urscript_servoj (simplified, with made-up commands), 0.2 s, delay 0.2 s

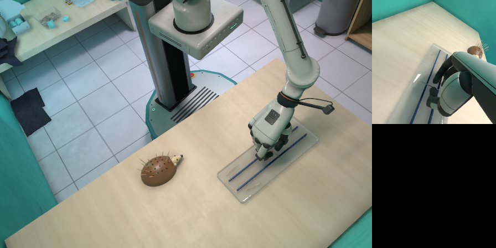R joints 12 40 100 -65 54 116, 633 -245 11, 14 2 -99, -20 -98 -5, 2, tips 24 50 154, 25 84 156, 9 62 99, -14 60 86, -31 57 78. Torso joints 520. Base. Camera 821 -728 954, -44 34 -83, 73 68 -11
servoj([0.2098, 0.6908, 1.7373, -1.1416, 0.9390, 2.0298])
rq_move(251)
set_thumb([0.024, 0.050, 0.154])
set_index([0.025, 0.084, 0.156])
set_middle([0.009, 0.062, 0.099])
set_ring([-0.014, 0.060, 0.086])
set_little([-0.031, 0.057, 0.078])
set_torso([0.520])
set_base([0.000, 0.000, 0.0000])

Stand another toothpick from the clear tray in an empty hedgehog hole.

servoj([0.2382, 0.6301, 1.7816, -1.0990, 0.8774, 1.9441])
rq_move(255)
set_thumb([0.024, 0.054, 0.154])
set_index([0.026, 0.080, 0.156])
set_middle([0.009, 0.062, 0.104])
set_ring([-0.014, 0.057, 0.094])
set_little([-0.030, 0.056, 0.084])
